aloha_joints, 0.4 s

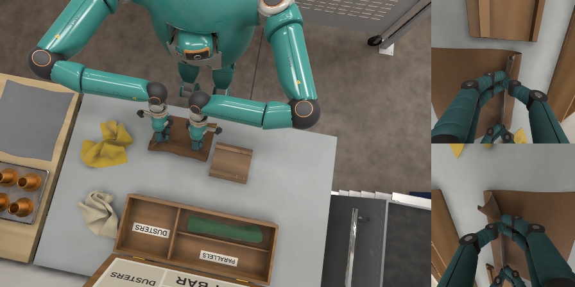R joints 94 47 -88 122 56 -79 -76, 445 -67 889, 44 1 -90, -90 3 -44, 0, tips 0 -6 146, 12 4 147, -12 4 147. L joints 93 47 -86 121 -125 80 99, 450 67 891, 45 -1 -89, 89 -3 45, 0, tips 0 6 145, 12 -4 146, -12 -5 146. Torso joints 468. Base. Camera 578 163 1804, -16 -3 -99, -20 98 0
[1.621, 0.816, -1.506, 2.120, -2.183, 1.395, 1.727, 0.00, 0.000, 0.006, 0.145, 0.012, -0.004, 0.146, -0.012, -0.005, 0.146, 1.647, 0.816, -1.538, 2.128, 0.974, -1.377, -1.335, 0.00, 0.000, -0.006, 0.146, 0.012, 0.004, 0.147, -0.012, 0.004, 0.147, 0.468, 0.000, 0.000, 0.000]

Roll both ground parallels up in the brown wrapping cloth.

[1.594, 0.802, -1.535, 2.157, -2.283, 1.418, 1.787, 0.00, 0.000, -0.019, 0.130, 0.012, 0.015, 0.136, -0.012, 0.015, 0.136, 1.623, 0.802, -1.570, 2.166, 0.870, -1.403, -1.272, 0.00, 0.000, 0.021, 0.129, 0.012, -0.017, 0.135, -0.012, -0.017, 0.135, 0.468, 0.000, 0.000, 0.000]
